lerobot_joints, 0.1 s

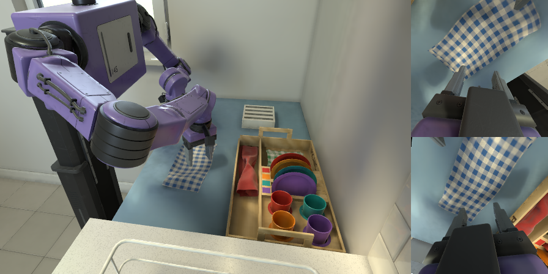R joints 75 34 78 115 -81 -88 -21, 360 -54 892, -6 6 -100, 76 64 -1, 62. L joints 24 35 111 134 -102 -126 74, 270 54 892, 6 -7 -100, -76 -65 0, 62. Torso joints 843. Base. Camera 512 -716 1405, -16 83 -54, 98 18 -2
{"right_j1.pos": 74.6, "right_j2.pos": 34.5, "right_j3.pos": 77.8, "right_j4.pos": 115.1, "right_j5.pos": -80.9, "right_j6.pos": -87.7, "right_j7.pos": -21.1, "right_grip.pos": 66, "left_j1.pos": 24.3, "left_j2.pos": 35.0, "left_j3.pos": 111.0, "left_j4.pos": 133.7, "left_j5.pos": -102.0, "left_j6.pos": -126.0, "left_j7.pos": 74.3, "left_grip.pos": 66, "t1.pos": 843.1, "forward.pos": 0.0, "left.pos": 0.0, "turn_left.pos": 0.0}

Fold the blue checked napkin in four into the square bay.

{"right_j1.pos": 73.5, "right_j2.pos": 31.6, "right_j3.pos": 79.3, "right_j4.pos": 110.9, "right_j5.pos": -78.7, "right_j6.pos": -88.2, "right_j7.pos": -34.3, "right_grip.pos": 66, "left_j1.pos": 22.7, "left_j2.pos": 32.1, "left_j3.pos": 109.9, "left_j4.pos": 133.0, "left_j5.pos": -106.5, "left_j6.pos": -127.1, "left_j7.pos": 86.6, "left_grip.pos": 66, "t1.pos": 842.8, "forward.pos": 0.1, "left.pos": 0.0, "turn_left.pos": 0.0}
